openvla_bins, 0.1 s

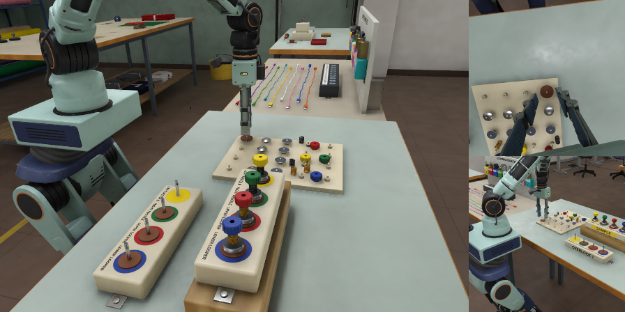R 33 -91 948, 3 89 46, 11 -46 88, 46. Base. Camera 1277, -3 -89 -46

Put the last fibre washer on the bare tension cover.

128 128 129 128 128 128 85 128 128 128
